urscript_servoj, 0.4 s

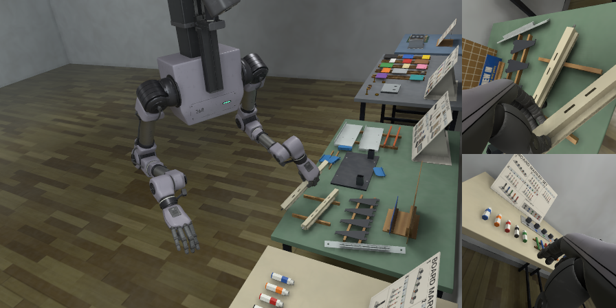R joints -32 9 132 0 -48 0, 351 -305 225, 26 -11 -96, 96 12 25, 96, tips 15 -12 123, 26 105 124, 5 106 125, -16 106 122, -40 102 103. L joints -33 7 118 -16 -73 6, 204 369 112, -40 31 -86, -92 -15 37, 14, tips 15 -32 124, 22 -61 125, 5 -60 125, -12 -59 121, -30 -57 109. Torso joints 572. Base. Camera 1295 -573 1095, -78 40 -49, 50 86 -10
servoj([-0.5528, 0.1632, 2.2986, 0.0029, -0.8414, 0.0016]) # right
rq_move(0) # right
set_thumb([0.015, -0.012, 0.123]) # right
set_index([0.026, 0.105, 0.124]) # right
set_middle([0.005, 0.106, 0.125]) # right
set_ring([-0.016, 0.106, 0.122]) # right
set_little([-0.040, 0.102, 0.103]) # right
servoj([-0.5834, 0.1158, 2.0603, -0.2801, -1.2668, 0.1031]) # left
rq_move(218) # left
set_thumb([0.015, -0.032, 0.124]) # left
set_index([0.022, -0.061, 0.125]) # left
set_middle([0.005, -0.060, 0.125]) # left
set_ring([-0.012, -0.059, 0.121]) # left
set_little([-0.030, -0.057, 0.109]) # left
set_torso([0.572])
set_base([0.000, 0.000, 0.0000])

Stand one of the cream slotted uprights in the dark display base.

servoj([-0.4838, 0.1162, 2.0106, -0.3185, -1.4583, -0.1869]) # left
rq_move(255) # left
set_thumb([0.017, -0.061, 0.112]) # left
set_index([0.021, -0.046, 0.119]) # left
set_middle([0.005, -0.050, 0.121]) # left
set_ring([-0.012, -0.055, 0.120]) # left
set_little([-0.031, -0.058, 0.109]) # left
set_base([0.000, 0.000, 0.0001])
